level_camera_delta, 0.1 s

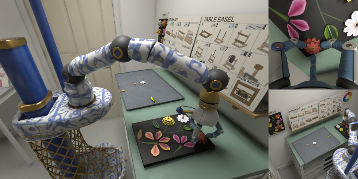R 244 437 366, 0 100 0, 73 0 68, 46, tips 0 -31 132, 27 15 132, -27 15 132. Base. Camera 470, -3 49 87, 100 6 0

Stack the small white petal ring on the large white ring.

R493485517500504500501t500499501i501501501m499501501 B500500500
